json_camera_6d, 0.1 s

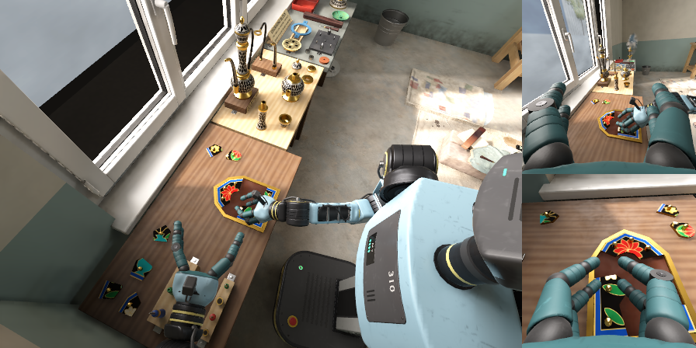R -59 113 854, -75 0 66, 42 -77 48, 23, tips 19 -20 131, 19 20 131, -19 20 131, -19 -20 131. L -112 132 528, 13 -82 56, 98 19 5, 112, tips 19 66 131, 19 -66 131, -19 -66 131, -19 66 131. Base. Camera 869, 6 -49 -87
{"right": {"position": [-0.059, 0.113, 0.854], "rotation": [-0.507, -0.642, -0.576, 0.425, -0.767, 0.481], "gripper": 0.023, "thumb": [0.019, -0.020, 0.131], "index": [0.019, 0.020, 0.131], "middle": [-0.019, 0.020, 0.131], "ring": [-0.019, -0.020, 0.131]}, "left": {"position": [-0.112, 0.132, 0.528], "rotation": [0.145, -0.538, -0.830, 0.980, 0.191, 0.047], "gripper": 0.112, "thumb": [0.019, 0.066, 0.131], "index": [0.019, -0.066, 0.131], "middle": [-0.019, -0.066, 0.131], "ring": [-0.019, 0.066, 0.131]}, "base": [0.000, 0.000, 0.000]}

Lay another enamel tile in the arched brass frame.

{"right": {"position": [-0.059, 0.113, 0.854], "rotation": [-0.507, -0.642, -0.575, 0.425, -0.767, 0.482], "gripper": 0.023, "thumb": [0.019, -0.020, 0.131], "index": [0.019, 0.019, 0.131], "middle": [-0.019, 0.020, 0.131], "ring": [-0.019, -0.020, 0.131]}, "left": {"position": [-0.112, 0.133, 0.528], "rotation": [0.146, -0.539, -0.829, 0.980, 0.192, 0.048], "gripper": 0.112, "thumb": [0.019, 0.066, 0.131], "index": [0.019, -0.066, 0.131], "middle": [-0.019, -0.066, 0.131], "ring": [-0.019, 0.066, 0.131]}, "base": [0.003, -0.008, -0.040]}
